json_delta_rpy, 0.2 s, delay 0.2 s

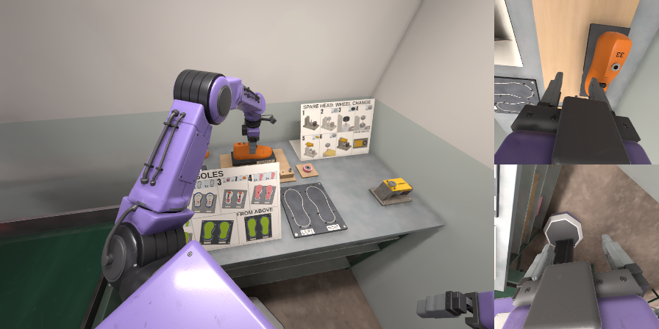R 354 -235 231, 0 0 -100, 0 -100 0, 94. L 578 437 153, 0 1 -100, 70 71 1, 51. Base. Head 41 45. Camera 111 54 647, 53 47 -71, 66 -75 0

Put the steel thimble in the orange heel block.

{"left": {"position": {"x": 22.8, "y": -46.6, "z": -6.0}, "rotation": {"roll": 0.1, "pitch": 0.4, "yaw": -1.1}, "grip": 0.60}}
